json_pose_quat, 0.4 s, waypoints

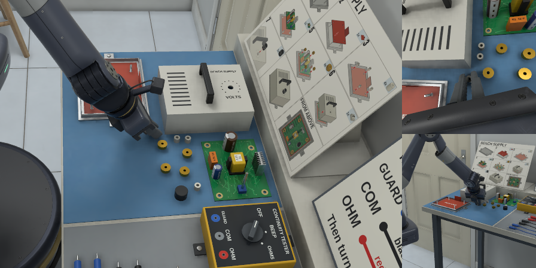R 570 -81 17, 48 31 -82, 54 -84 0, 12. Base. Camera 654 -847 886, 1 67 -74, 98 12 13
{"arm": {"position": [0.570, -0.081, 0.017], "rotation": [0.084, -0.915, -0.270, -0.289], "gripper": 0.012}, "base": [0.000, 0.000, 0.000]}

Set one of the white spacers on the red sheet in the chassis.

{"arm": {"position": [0.566, -0.077, 0.030], "rotation": [0.082, -0.916, -0.264, -0.289], "gripper": 0.000}}
